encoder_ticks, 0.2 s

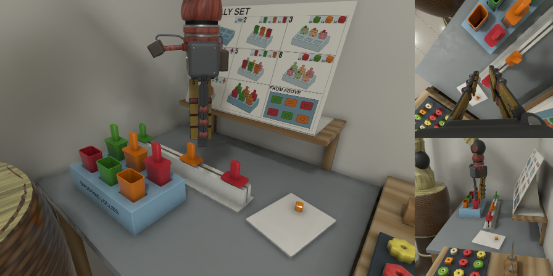R joints 21 -4 39 104 0 40 27, 451 -160 190, 0 0 -100, 75 67 0, 27. Torso joints 244. Camera 74 -431 394, 75 51 -42, 57 -82 1
2286,2002,2496,3233,2047,2509,2360,27,244

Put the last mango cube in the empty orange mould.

2324,2050,2484,3180,2045,2521,2221,27,244
